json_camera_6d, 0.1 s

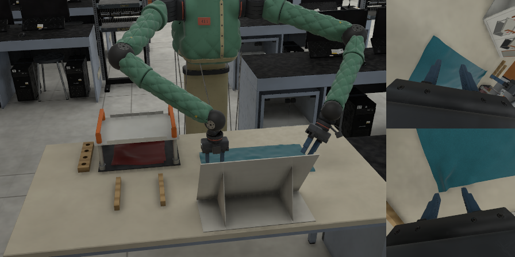R 92 153 1795, 2 89 46, 99 -8 11, 49. L 501 105 1850, -47 87 13, -74 -31 -60, 43. Base. Camera 1029, -2 -89 -46
{"right": {"position": [0.092, 0.153, 1.795], "rotation": [-0.136, -0.456, 0.880, 0.990, -0.084, 0.110], "gripper": 0.049}, "left": {"position": [0.501, 0.105, 1.850], "rotation": [0.484, 0.381, -0.788, -0.736, -0.309, -0.602], "gripper": 0.043}, "base": [0.000, 0.000, 0.000]}

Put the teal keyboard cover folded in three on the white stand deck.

{"right": {"position": [0.110, 0.152, 1.794], "rotation": [-0.136, -0.458, 0.879, 0.990, -0.083, 0.110], "gripper": 0.049}, "left": {"position": [0.452, 0.093, 1.871], "rotation": [0.428, 0.386, -0.817, -0.805, -0.247, -0.539], "gripper": 0.049}, "base": [0.000, 0.000, 0.000]}
